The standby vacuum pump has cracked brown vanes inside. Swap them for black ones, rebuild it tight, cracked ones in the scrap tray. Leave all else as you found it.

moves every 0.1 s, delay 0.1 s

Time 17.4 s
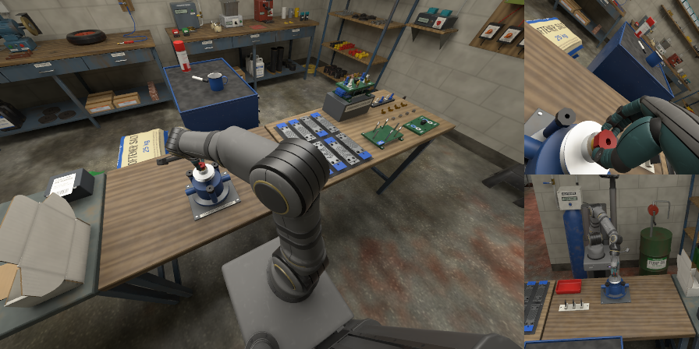C551 R445619356500600498483502599022t514521604i520554605m505557605e513548285

R501499502501450501500
R501499503501451501500
R500499503501449501500
R500499503500442501500
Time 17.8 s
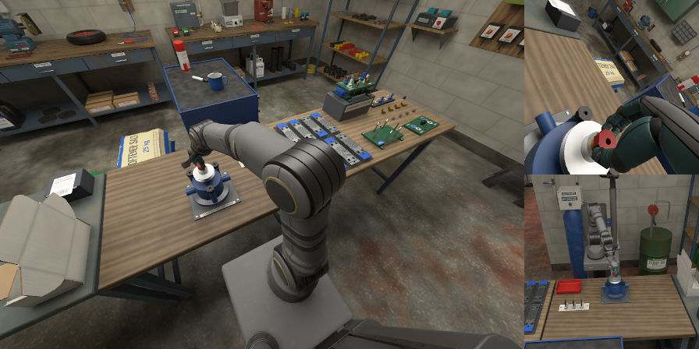C551 R446619356501600499431502572022t514521604i520554605m506557605e516547286

R500499503500433502500
R499499503499427502500
R499499503499424502500
R499499503499423502500t497515496m499495498
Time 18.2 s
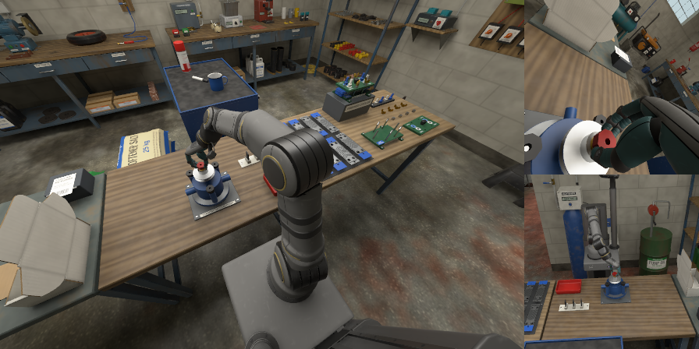C551 R445619356502600500400502504022t516521604i520554605m506556605e515551297

R500499503499423502500t497512497i499495499m500496499
R500499503499423501500t498504499i500498499m500499499
R500500503499428500500t499500500i500501500m500501500
R500500502499449500500t499499500m500501500
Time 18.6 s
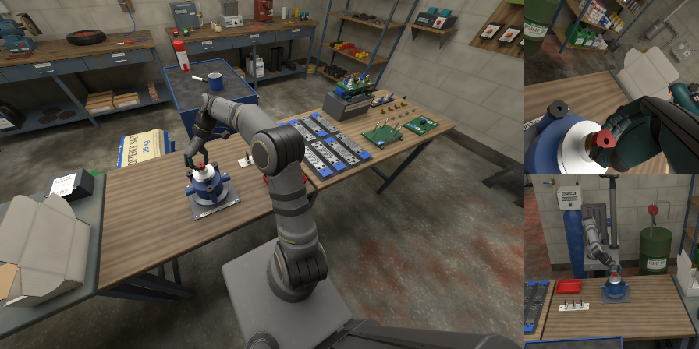C551 R445619356500600501432501427023t517520604i521555605m506556605e508563316

R500500501499477500500t498498500i499501500m500502500
R501500500499512500500t499498500m500503500
R501500501500539500500t499494500i500505500m500507500
R501499501500559500500t498495500i500507499
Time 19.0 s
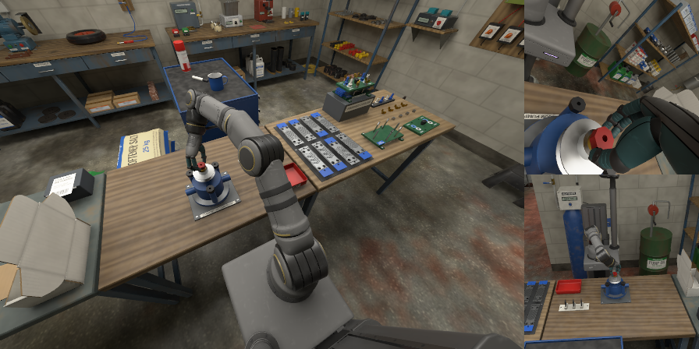C551 R445619356500600500463500407027t516518604i520558606m505558605e502572321

R501499500500568500500t497497500m500505500
R501499500499572500500i499503500
R502500501499573500500
R502500501500573501500
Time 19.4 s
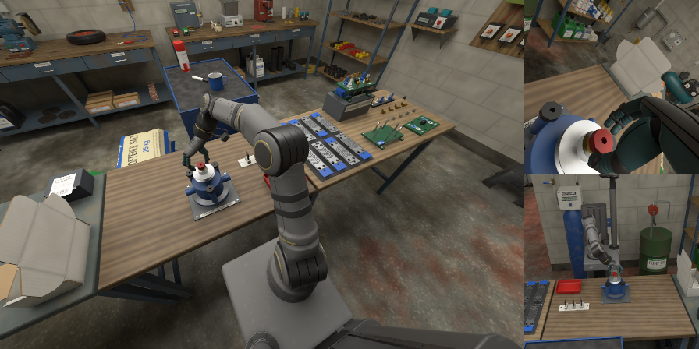C551 R445619356501600500412501452038t514514604i520565605m505564605e512558310

R502500502501572501500
R502500501501566501500
R501500501501560501500
R500499501500554501500
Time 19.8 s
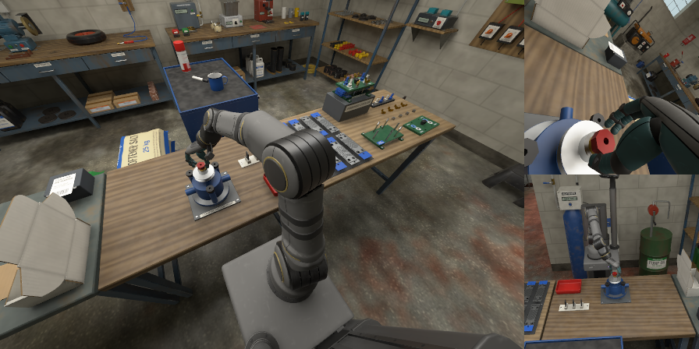C551 R446619356501600500405502530038t513514604i520565605m505565605e516549292

R499498500500551501500
R499498500500550501500
R499498501501551501500
R500499502501557501500
